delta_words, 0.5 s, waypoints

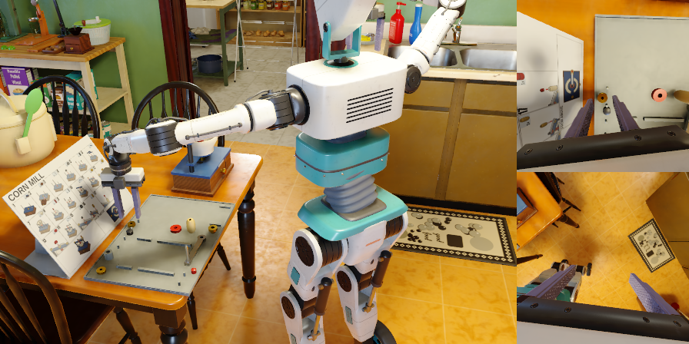R 383 517 1841, 0 100 0, 86 0 51, 128. L -454 913 1363, 0 100 0, 100 0 -7, 46. Base. Camera 1732, -1 49 87, 100 3 0

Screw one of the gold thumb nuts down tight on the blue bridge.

L down 35 away 1 tipaway 0 B500500500
